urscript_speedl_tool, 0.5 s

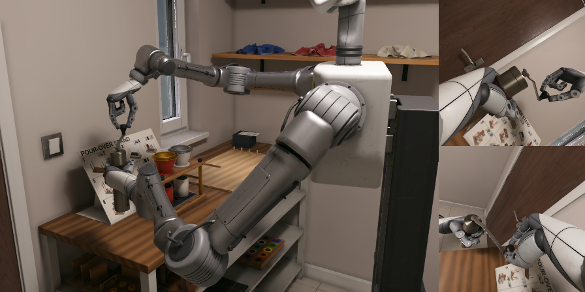R -315 303 1334, 1 100 0, -93 1 -38, 7, tips 16 35 134, 17 68 135, 7 48 67, -11 46 60. L -307 402 1261, -3 -16 99, 99 10 5, 0, tips 19 -43 121, 22 -46 100, 6 -35 93, -10 -32 85. Base. Camera 1564, 0 27 96, 100 1 0

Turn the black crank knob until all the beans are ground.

speedl(in_tool([0.000, -0.001, -0.001, 0.00, 0.00, 0.00]), a=5) # right
rq_move(255) # right
set_thumb([0.000, 0.000, 0.000]) # right
set_index([0.000, 0.000, 0.000]) # right
set_middle([0.000, 0.000, 0.000]) # right
set_ring([0.000, 0.000, 0.000]) # right
speedl(in_tool([0.001, 0.001, 0.001, 0.00, 0.00, 0.00]), a=5) # left
rq_move(255) # left
set_thumb([0.001, -0.003, -0.003]) # left
set_index([0.000, 0.000, 0.000]) # left
set_middle([0.000, 0.000, 0.000]) # left
set_ring([0.000, 0.000, 0.000]) # left
set_base([0.000, 0.000, 0.000])
